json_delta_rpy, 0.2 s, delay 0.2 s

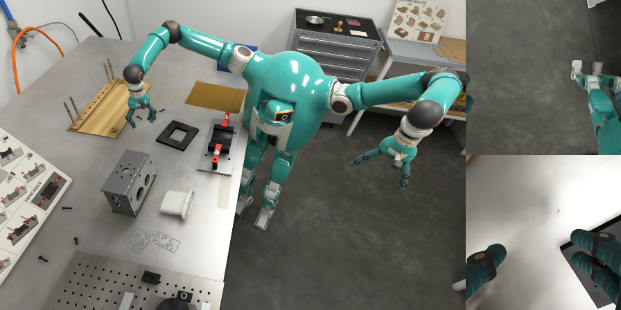R 441 -481 1003, 2 -2 -100, -93 35 -2, 59, tips 0 -43 146, 12 33 147, -12 34 147. L 352 435 1193, 1 0 -100, 0 -100 0, 126, tips 0 75 145, 12 -74 147, -12 -74 147. Base. Camera 1030 252 1804, -60 -28 -75, -50 86 8

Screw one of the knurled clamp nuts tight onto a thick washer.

{"right": {"position": {"x": 13.1, "y": -34.0, "z": -6.1}, "rotation": {"roll": 0.3, "pitch": 0.7, "yaw": 9.5}, "grip": 0.31, "thumb": {"thumb_x": 0.0, "thumb_y": 5.1, "thumb_z": -1.0}, "index": {"index_x": 0.0, "index_y": -4.3, "index_z": -0.9}, "middle": {"middle_x": 0.0, "middle_y": -3.6, "middle_z": -0.9}}}
